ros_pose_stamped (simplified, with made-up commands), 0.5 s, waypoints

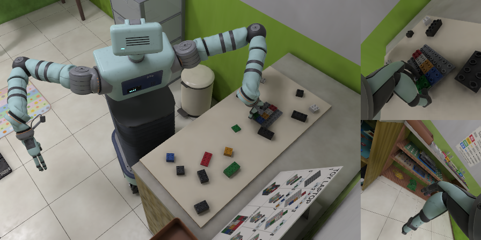R 263 -498 823, 0 0 -100, 100 0 0, 81, tips 13 -10 103, 18 89 104, 3 90 105. L 440 426 838, 13 -11 -99, 36 -92 15, 16, tips 13 -19 91, 14 -59 91, 5 -37 56. Base. Camera 1049 -216 1892, -55 24 -80, 41 91 0
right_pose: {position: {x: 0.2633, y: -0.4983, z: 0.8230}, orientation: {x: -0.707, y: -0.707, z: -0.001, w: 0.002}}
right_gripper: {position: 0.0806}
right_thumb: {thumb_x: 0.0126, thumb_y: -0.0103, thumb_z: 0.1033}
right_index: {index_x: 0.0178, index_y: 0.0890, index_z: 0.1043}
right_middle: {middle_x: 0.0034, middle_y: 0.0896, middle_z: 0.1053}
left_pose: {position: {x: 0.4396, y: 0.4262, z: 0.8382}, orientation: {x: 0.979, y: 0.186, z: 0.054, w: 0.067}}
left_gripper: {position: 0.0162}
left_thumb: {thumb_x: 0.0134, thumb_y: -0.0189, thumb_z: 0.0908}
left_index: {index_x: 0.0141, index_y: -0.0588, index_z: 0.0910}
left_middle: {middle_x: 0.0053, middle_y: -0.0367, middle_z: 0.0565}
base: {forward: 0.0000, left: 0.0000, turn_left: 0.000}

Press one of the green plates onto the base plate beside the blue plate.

right_pose: {position: {x: 0.2638, y: -0.4989, z: 0.8225}, orientation: {x: -0.707, y: -0.707, z: 0.000, w: 0.001}}
left_pose: {position: {x: 0.4384, y: 0.4255, z: 0.8458}, orientation: {x: 0.983, y: 0.182, z: 0.020, w: 0.027}}
left_gripper: {position: 0.0146}
left_thumb: {thumb_x: 0.0143, thumb_y: -0.0217, thumb_z: 0.0908}
left_index: {index_x: 0.0141, index_y: -0.0595, index_z: 0.0919}
left_middle: {middle_x: 0.0053, middle_y: -0.0367, middle_z: 0.0625}
base: {forward: 0.0001, left: -0.0003, turn_left: -0.001}
